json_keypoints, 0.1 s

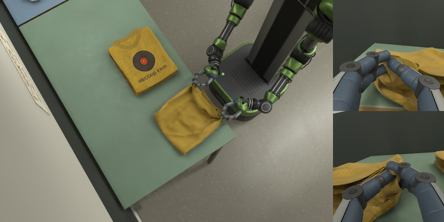R 532 -22 868, 98 14 16, 14 -99 0, 0, tips 0 1 144, 12 6 149, -12 17 145. L 527 205 869, 99 -6 16, -7 -100 0, 0, tips 0 6 146, 12 -6 148, -12 -7 147. Base. Camera 1084 471 2715, -17 -24 -96, -80 60 -1
{"right": {"points": [414.9, -38.1, 848.4, 530.8, -11.9, 867.6, 533.6, -31.7, 867.5], "thumb": [0.0, 1.5, 143.7], "index": [11.5, 5.7, 148.6], "middle": [-11.5, 16.7, 145.0]}, "left": {"points": [409.0, 212.5, 850.2, 526.6, 194.8, 869.3, 527.9, 214.7, 869.3], "thumb": [0.0, 6.4, 145.7], "index": [11.5, -5.6, 147.7], "middle": [-11.5, -7.1, 147.4]}, "base": [0.0, 0.0, 0.000]}

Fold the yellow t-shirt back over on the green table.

{"right": {"points": [413.6, -39.4, 842.6, 529.2, -13.2, 863.8, 532.0, -33.0, 863.7], "thumb": [0.0, 9.4, 139.7], "index": [11.5, -8.3, 142.3], "middle": [-11.5, 15.3, 144.7]}, "left": {"points": [407.6, 213.2, 843.4, 524.7, 195.0, 864.6, 526.1, 214.9, 864.6], "thumb": [0.0, -5.8, 139.7], "index": [11.5, 4.9, 142.9], "middle": [-11.5, 3.6, 142.6]}, "base": [-0.1, 0.0, 0.000]}
